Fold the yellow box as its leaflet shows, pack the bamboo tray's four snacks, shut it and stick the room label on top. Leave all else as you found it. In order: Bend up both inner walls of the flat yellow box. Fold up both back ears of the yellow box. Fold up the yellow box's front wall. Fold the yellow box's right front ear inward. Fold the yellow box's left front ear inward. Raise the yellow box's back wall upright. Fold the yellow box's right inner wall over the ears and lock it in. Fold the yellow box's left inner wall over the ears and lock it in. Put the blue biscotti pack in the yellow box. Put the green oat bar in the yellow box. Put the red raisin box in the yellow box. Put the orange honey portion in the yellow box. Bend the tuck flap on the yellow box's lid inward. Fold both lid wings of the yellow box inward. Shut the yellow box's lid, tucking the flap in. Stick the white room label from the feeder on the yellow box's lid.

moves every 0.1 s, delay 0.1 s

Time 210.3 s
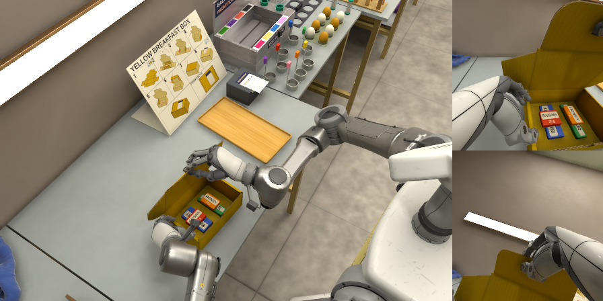C551 R478726412412544516462413531000t518545632i525560636m505557635r489547560e587737464 L468767392537579550587490452060t513486633i526410635m507410635r489456571e480744267

R505521497510500511500t499520492m500487493e510514495 Lt500500501
R501514500t499520491 Li497498500
Rt500522491i496484493m498488494
Rt500523490i497485493m502487493 Lt500499501m501500501
Rt499523490
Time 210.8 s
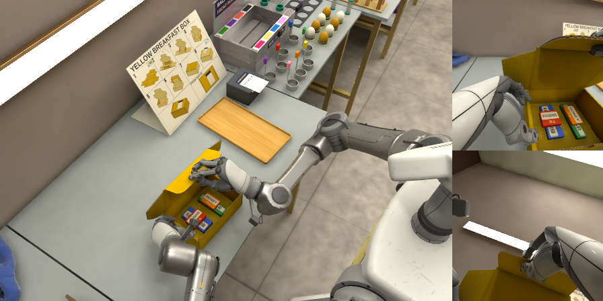C551 R480730411408533519471407523000t517543633i526557635m506556634r489547560e590741463 L468767392537579549587489452060t512487634i526411635m507411635r489456571e480743268

R499503502t499523490m501488493 Li497497501m501500501
R501505500t499512496i496493497m499494497
R505510498t500501500i497500500m497500500
R507515497t500499500i498501500m498501500 Li497497500
R505518499i499501500
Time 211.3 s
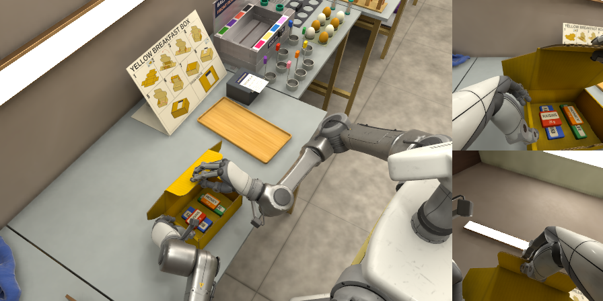C551 R482732410408533519471407523001t517542634i526559636m505559635r489547560e591743462 L468767392537579550587490452059t512487634i526411636m507411636r489456571e480744267

R503520500m499499499
R501521501t500499499i499501499m499499499e503505498
R500521501t499495500i500505500m499502499
R499520503t499491500i500510500m500505498r500498505 Lm501500500
R498519504t498487500i500512501m501506498r500497507
